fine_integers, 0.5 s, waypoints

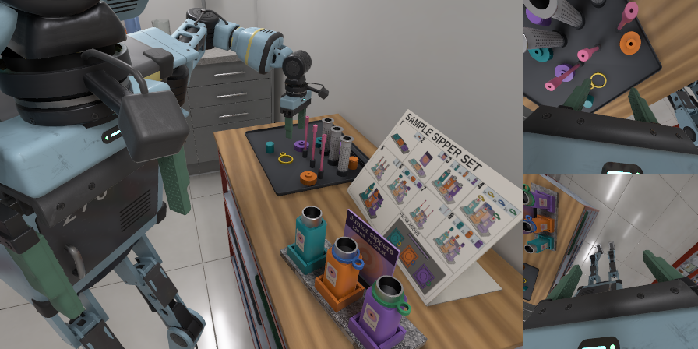R 395 -174 458, 0 0 -100, 0 -100 0, 110. L 210 606 157, 1 0 -100, -12 -99 0, 68. Base. Camera 587 -290 658, -40 71 -57, 88 48 -2
39514,-17433,45805,-31401,-9,-26,11000,21018,60637,15731,31329,-1892,201,6766,0,0,0

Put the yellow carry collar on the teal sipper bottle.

39579,-17372,45793,-31410,2,-6,11000,16434,63836,6231,31472,-1733,-164,6766,32,-38,0
